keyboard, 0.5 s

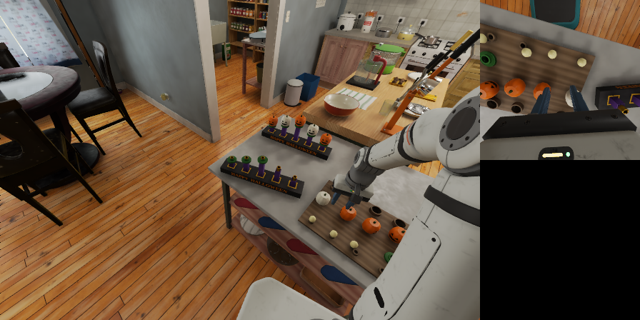R 374 603 379, 0 100 0, -92 0 40, 39. Base. Camera 745, 0 71 71, 100 0 0

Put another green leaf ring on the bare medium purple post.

> d90 f26 s79
